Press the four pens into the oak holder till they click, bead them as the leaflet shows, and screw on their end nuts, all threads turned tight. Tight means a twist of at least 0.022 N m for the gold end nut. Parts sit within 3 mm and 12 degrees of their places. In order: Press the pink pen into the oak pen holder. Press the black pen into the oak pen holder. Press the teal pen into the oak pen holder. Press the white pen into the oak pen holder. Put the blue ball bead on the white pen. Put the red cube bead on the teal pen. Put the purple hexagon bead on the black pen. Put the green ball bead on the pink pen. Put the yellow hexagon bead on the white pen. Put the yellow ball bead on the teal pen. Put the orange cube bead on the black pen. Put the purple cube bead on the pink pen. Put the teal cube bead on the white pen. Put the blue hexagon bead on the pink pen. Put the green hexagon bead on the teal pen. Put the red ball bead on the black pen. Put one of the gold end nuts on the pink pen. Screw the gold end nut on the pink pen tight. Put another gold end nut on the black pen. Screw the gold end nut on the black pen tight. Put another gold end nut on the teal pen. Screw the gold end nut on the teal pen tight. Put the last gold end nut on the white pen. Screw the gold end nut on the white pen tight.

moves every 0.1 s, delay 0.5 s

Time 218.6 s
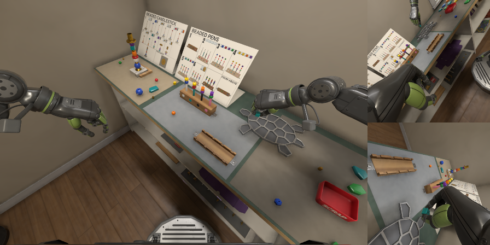C550 R572605354512592537404501529003t515533625i516560626m507544568r490541561l478541555e627554266 L430595321500600500406500466014t515473624i515433626m506456574r490460566l478461560e376582258 E500550

R450490512501492501500e468496533
R451490512500492500500
R451490512500492500500
R450491512500491501500
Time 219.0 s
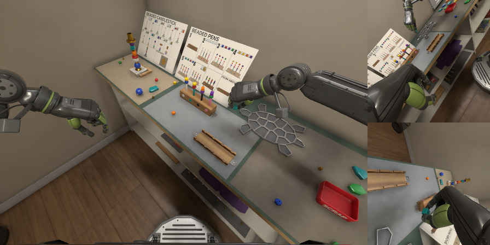C550 R550601359507592538401500517003t515533625i516560626m507544568r490541561l478541555e618553282 L430595321500600500406500466014t515473624i515433626m506456574r490460566l478461560e376581258 E500550

R451491513500491501500
R452491512500492500500e454496523
R454491511501492500500e453494520
R462492509501493500500t500508498
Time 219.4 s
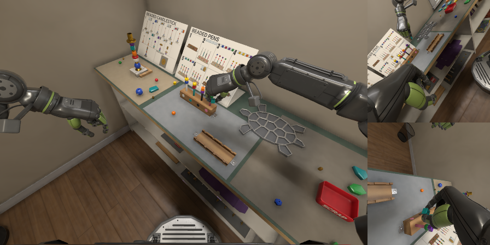C550 R527597365502592538400501504003t515533625i516560626m507544568r490541561l478541555e604553296 L430595320500600500406500466014t515473624i515433626m506456574r490460566l478461560e376581257 E500550

R474494506500496501500
R487497503500498501500
R497498500
R501498499501500500500
